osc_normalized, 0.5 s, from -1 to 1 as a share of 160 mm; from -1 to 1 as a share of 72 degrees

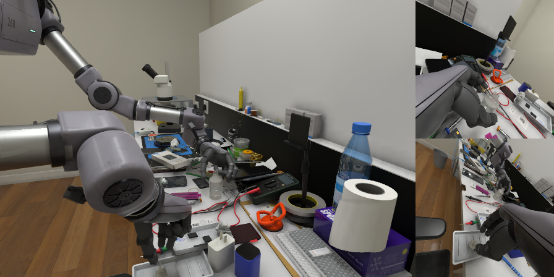R 341 -358 68, 0 0 -100, 57 82 0, 26, tips 15 26 124, 22 67 126, 5 67 126, -11 40 66, -27 38 59. L 541 -90 63, -37 -78 -50, -91 42 0, 58, tips 15 -10 124, 24 -83 125, 5 -84 125, -11 -40 66, -27 -37 59. Base. Camera 319 -733 378, 28 92 -28, 96 -29 -1

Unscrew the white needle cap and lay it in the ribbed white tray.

[0.004, 0.004, 0.317, 0.000, 0.000, 0.000, 0.46, 0.000, 0.000, 0.000, 0.000, 0.000, 0.000, 0.000, 0.000, 0.000, 0.000, 0.000, 0.000, 0.000, 0.000, 0.000, 0.141, 0.296, 0.456, 0.000, 0.000, 0.000, -0.21, 0.000, 0.000, 0.000, 0.000, 0.000, 0.000, 0.000, 0.000, 0.000, 0.000, 0.000, 0.000, 0.000, 0.000, 0.000, 0.000, 0.000, 0.000]
